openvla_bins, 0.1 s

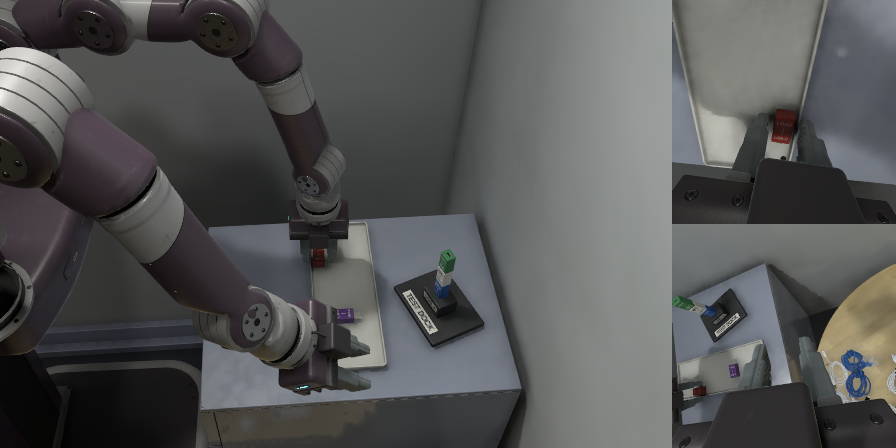R 25 175 889, 57 38 73, 1 89 -46, 32. L -30 50 1252, -2 59 81, -100 1 -3, 32. Base. Camera 1006, 1 -66 -75

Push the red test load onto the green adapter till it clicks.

128 128 128 128 128 128 87 128 128 128 128 128 128 88 128 128 128
